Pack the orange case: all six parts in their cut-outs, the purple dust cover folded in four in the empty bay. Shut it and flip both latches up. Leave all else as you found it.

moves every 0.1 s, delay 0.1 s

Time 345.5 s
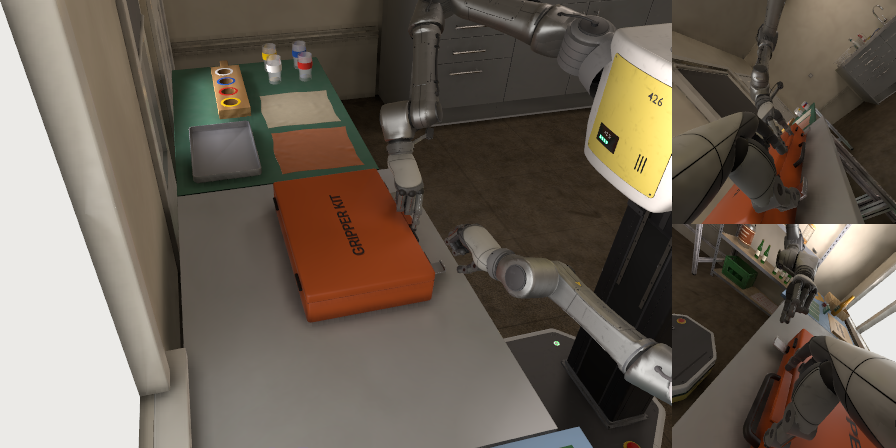C538 R547713532496600499520499402061t510498634i516604636m507547579r489544571e567605619 L571711492466580548531558425035t513484634i517414635m507453580r489456571e645683378

R514485509498501500500t501505500i500496500 L488514508
R514484516496501500500t502508500i500492500 L487519509
R508490527490502500500t502510500i500490500 L492523507
R500498535485503499500t502511500i500489500 L497523506
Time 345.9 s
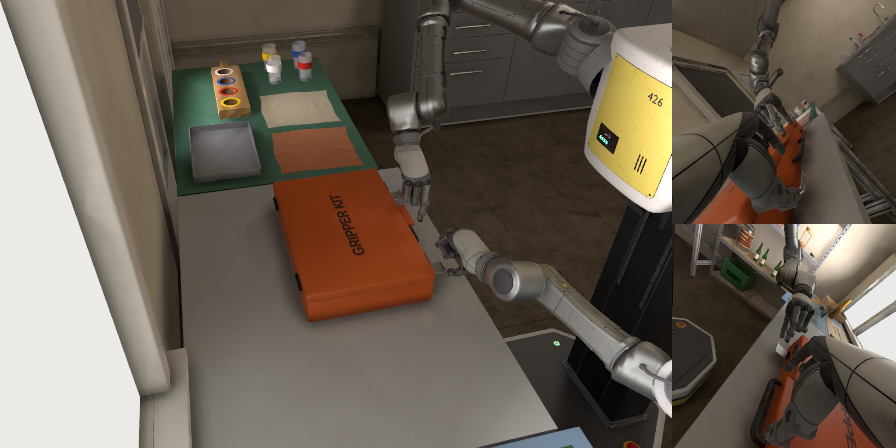C538 R551707536496600496519497402054t511503634i516599636m507547580r489544571e573602625 L565717495466580549531558425035t513484634i517414635m507453580r489456571e641685382

R495503540482503499500t500501500i499500500 L498515511
R493504541481503500500t500506500i500495500m500500499r500500499 L496503517
R492505541481503500500t500501500i500499500m499500500r500499500 L497490514
R492505539481503500500t500504500e527532519 L498482508
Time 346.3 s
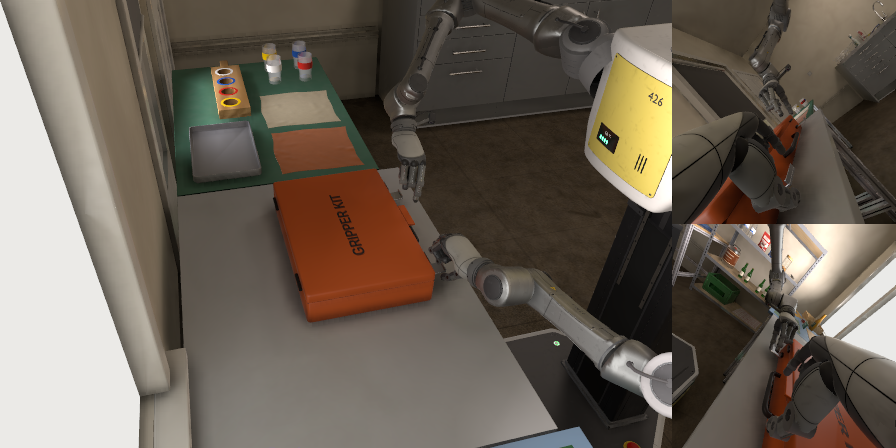C538 R550708551495596472515473405044t512510634i516593636m507547580r489544571e590612640 L564723500466580549531558425035t513485634i517414635m507453580r489456571e640689387

R493505533483503500500t500503500i500496500e528538515 L497481504
R495505529485503500500t500505500i500493500m500500499r500500499e527542513 L495483503
R496507525487503500500t500499500i500499500m501500500r500501500e525545509 L494485502
R497511522489502500500t500501500i500500499e518541504 L492486500t500498500
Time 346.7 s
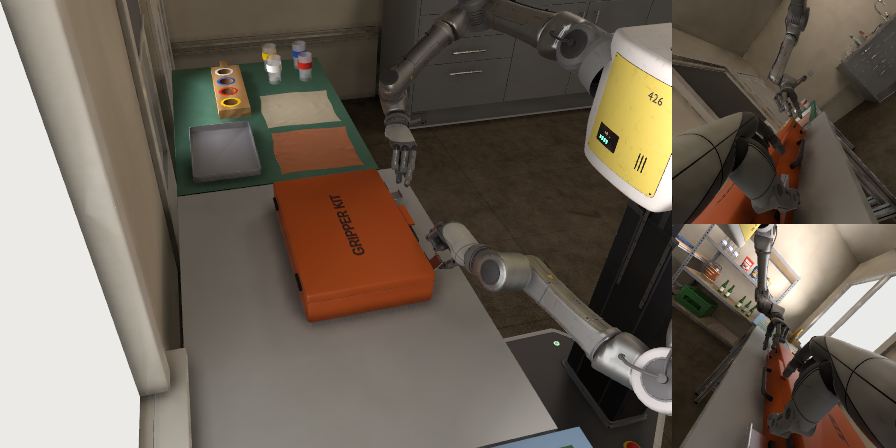C538 R547709565493587450511451413035t513515634i516586636m506547580r489543571e602625647 L562716503466581548531558425036t513485634i517414635m507453580r489456571e636688388

R498517518492502499500i500501500m500500501e512537500 L490488498
R499522510t500501500e508535497 L491492498
R500525503498501500500e506533495 L494495498
R502524497e505530494
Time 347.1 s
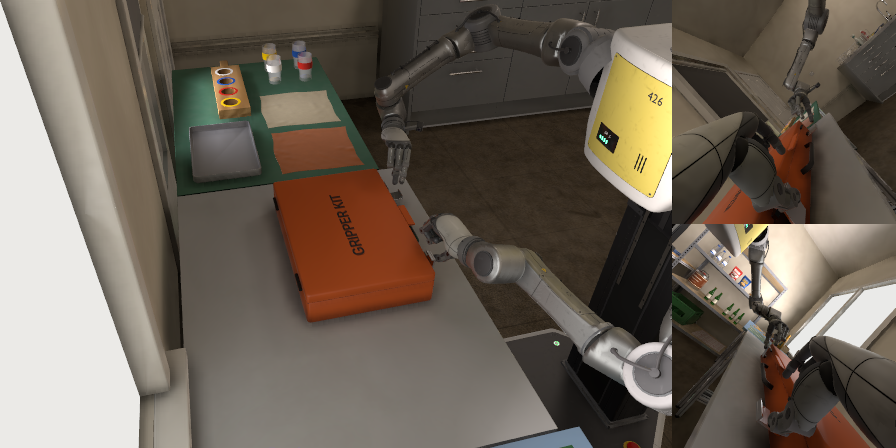C538 R545715572493580441509441420035t513516634i516586636m507547580r489544571e608640648 L557712503466581548531558425035t513484634i517414635m507453580r489456571e631685388

R504519492e505527494 L503498498t500501500
R505508487501500500500e507518497 L511494497
R506497484e507512499 L518490494
R504486486e507505501 L523486488
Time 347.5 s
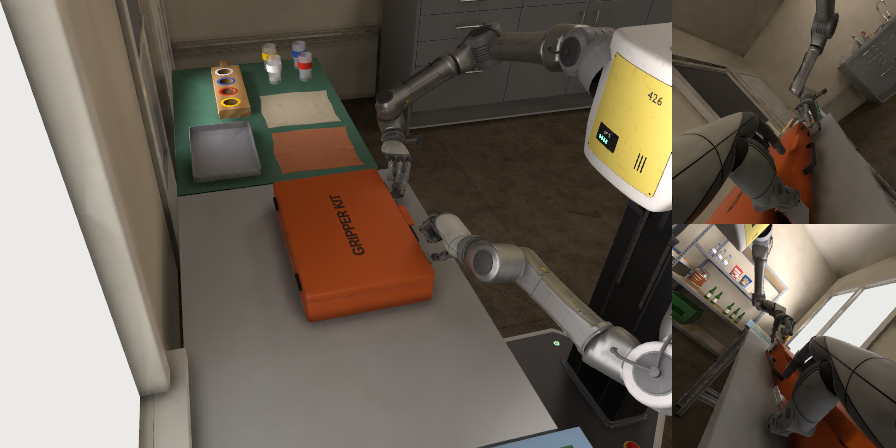C538 R546723570493580440508441420035t513515634i516586636m506547580r489544571e611651646 L558710503466581548531558425035t513484634i517414635m507453580r489456571e632685387

R502480490e506501502 L523482482
R497478493e503501501 L521477473
R493480492e501505499 L518473465500501500500
R490484493e499509496 L516472463
